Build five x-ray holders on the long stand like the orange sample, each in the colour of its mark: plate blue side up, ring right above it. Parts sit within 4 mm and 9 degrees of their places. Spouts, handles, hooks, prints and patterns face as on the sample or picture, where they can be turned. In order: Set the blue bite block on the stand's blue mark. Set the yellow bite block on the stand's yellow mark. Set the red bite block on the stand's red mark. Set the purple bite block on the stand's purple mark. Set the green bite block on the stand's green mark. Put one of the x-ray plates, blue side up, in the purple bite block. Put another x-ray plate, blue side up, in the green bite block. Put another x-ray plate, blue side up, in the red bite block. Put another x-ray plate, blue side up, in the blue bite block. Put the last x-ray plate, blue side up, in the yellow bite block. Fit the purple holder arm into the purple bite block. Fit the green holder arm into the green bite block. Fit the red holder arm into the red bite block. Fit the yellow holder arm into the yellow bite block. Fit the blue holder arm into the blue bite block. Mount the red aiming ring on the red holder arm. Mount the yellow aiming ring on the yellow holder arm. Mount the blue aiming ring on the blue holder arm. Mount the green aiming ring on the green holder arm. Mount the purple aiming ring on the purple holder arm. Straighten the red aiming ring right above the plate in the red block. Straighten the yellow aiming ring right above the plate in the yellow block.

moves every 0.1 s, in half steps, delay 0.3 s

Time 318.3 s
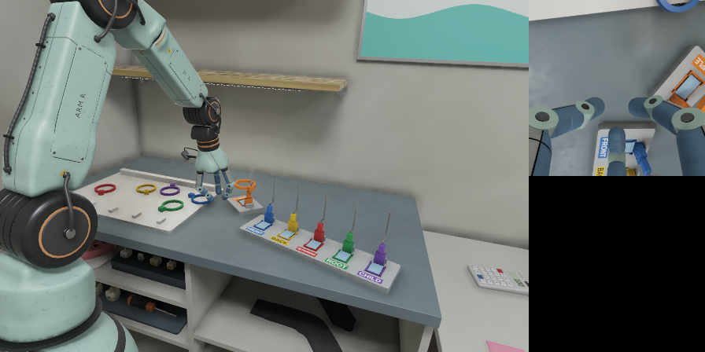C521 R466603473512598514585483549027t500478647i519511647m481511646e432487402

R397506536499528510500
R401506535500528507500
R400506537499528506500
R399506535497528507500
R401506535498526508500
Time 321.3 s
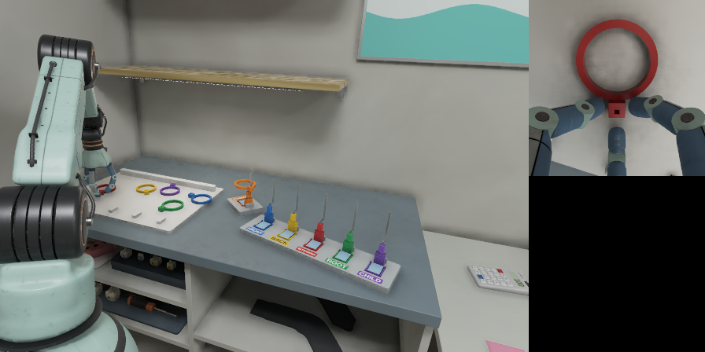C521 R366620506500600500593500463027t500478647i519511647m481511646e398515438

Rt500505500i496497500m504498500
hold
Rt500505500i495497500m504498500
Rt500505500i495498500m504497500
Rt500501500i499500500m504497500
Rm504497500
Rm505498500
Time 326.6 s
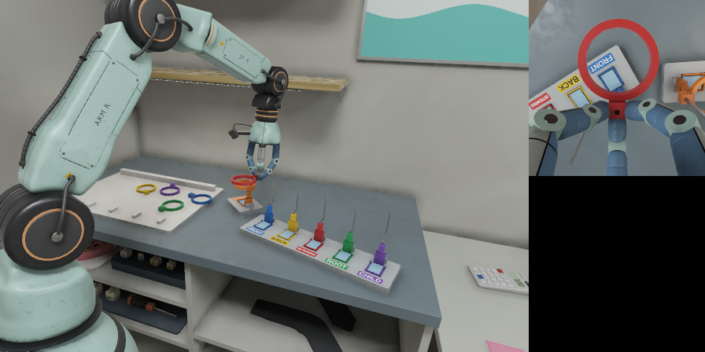C521 R508583465495600494503506600007t500485646i513508646m496503645e454497410

R592486473501464502500
R591484474501464502500
R580488477501472502500
R570494479500482500500
R551504486
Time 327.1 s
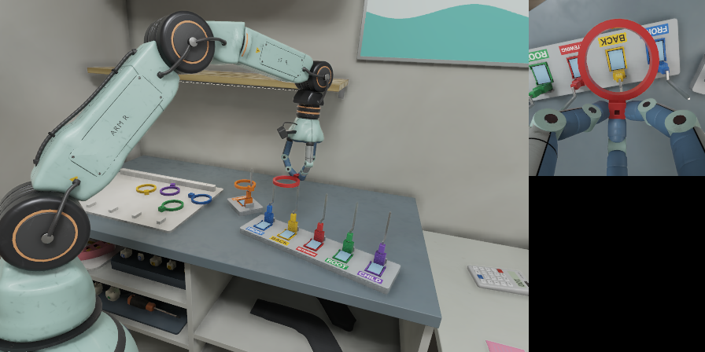C521 R534579457495600493469505595007t500485646i513508646m496503645e470508411

R532514491500496500500t501510495i489488492m505497497
R516510495500498500500t501509496i490489494m503498499
Rm502498499
hold
Ri490489493m503498498
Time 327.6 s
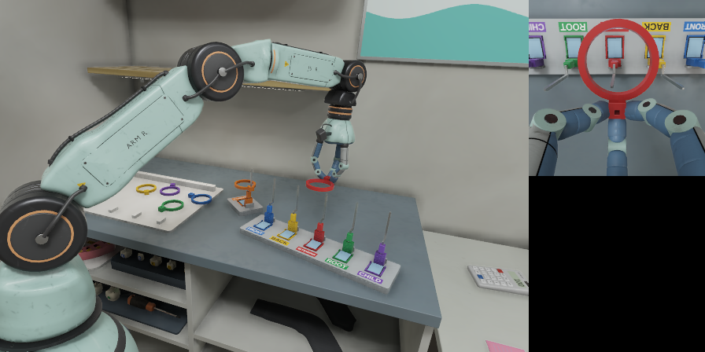C521 R549579453494600493457504590007t500485646i513508646m496503645e479516411

R500500500502500499500
R493504490508498497500
R486506478514496496500
R488510482512498497500t501511495m504498498
R496514493i488488492m506497497
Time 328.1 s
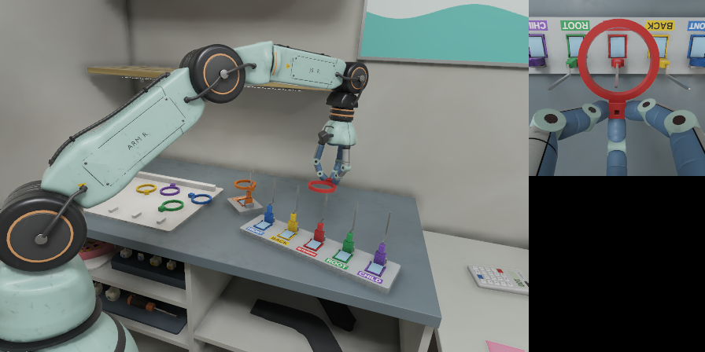C521 R549579453495600493457504590008t500484646i513508646m495503646e479516411

R500516500t501511495i490489493m504498498
R501514502t501510495m503499498
R500510500t501510495
R499510498t501510495
R500510500
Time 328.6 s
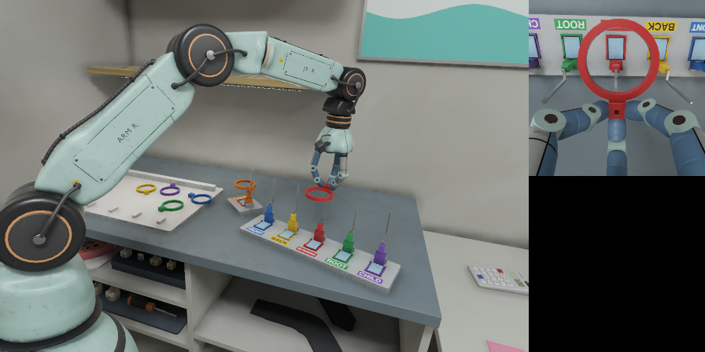C521 R547582450497600501456498590008t500485646i513508646m495503646e474509407

R498510501
R500506500
R500502500
hold
hold
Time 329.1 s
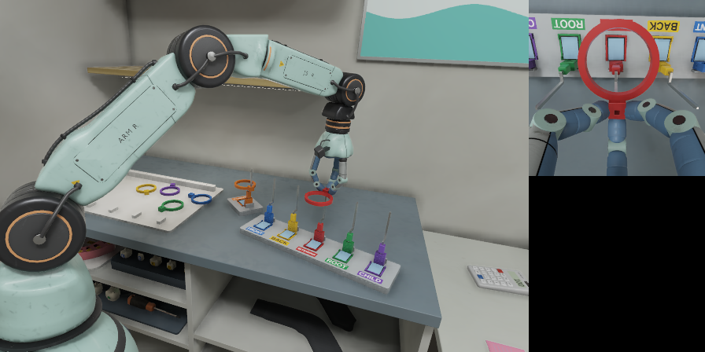C521 R547585450497600501456498590008t500485646i513508646m495503645e475509407

R500512500
R501524502
R499536503497498499500t501511495i489488492m504497498
R499548503i488487491m505496497
R499552503t501512494i487486491m507496496
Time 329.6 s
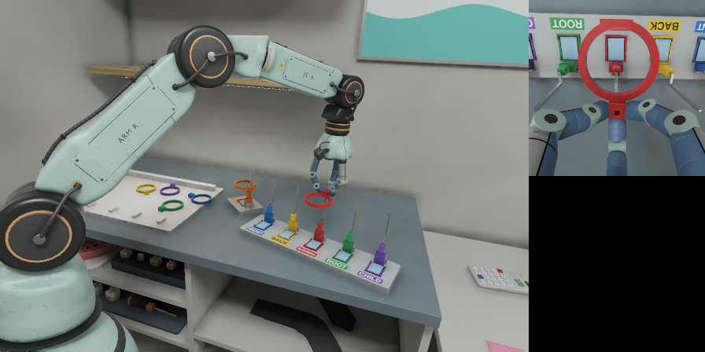C521 R547587450497600501456498590008t500485646i513508646m495503645e475510408

R498550501499500498500t501513494
R497546502t501513494
R497540502t501513494
R498532501498498501500
R500522500
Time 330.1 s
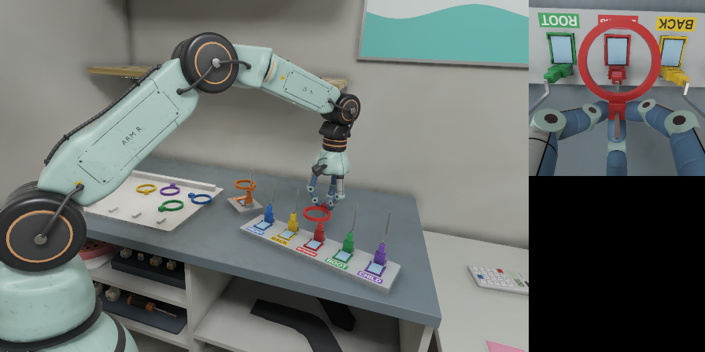C521 R547599451498600499455500589007t500485646i512508646m495503645e476513410

R500512500
hold
hold
R500502500t501510495i490490493m505497497
R500500500t500503498i497496498m502499499
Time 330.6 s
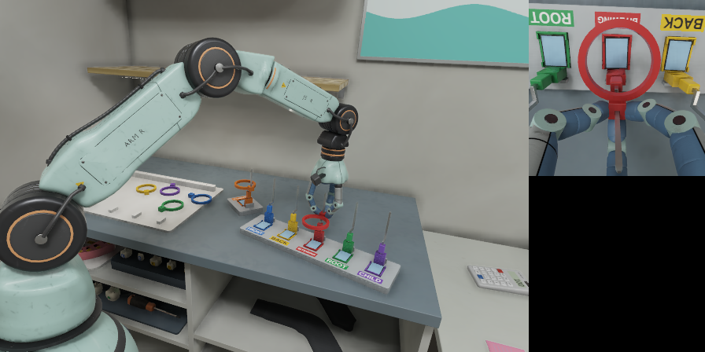C521 R547603451498600498454500589008t500484646i513508646m495503645e477514410

R500498500t500499500i501500500m499501500
Rt500497500i503501500m497502500
R500498500t500495500i504502500m495503500
Rt500493500i506503500m488507501
Rm489506501
Rt500499500i502501500
R500496500
R500478500m498501500
